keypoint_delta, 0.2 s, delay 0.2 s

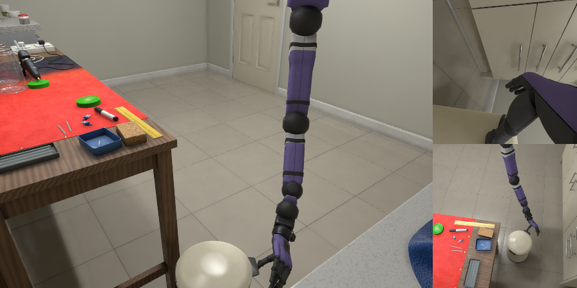R 157 840 663, -68 63 -37, 36 -15 -92, 93, tips 15 -10 122, 21 103 119, 4 105 123, -13 105 119, -28 102 98. Camera 1187, 0 47 88, 100 0 0

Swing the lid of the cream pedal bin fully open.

R487446497503502503499499502t500500500
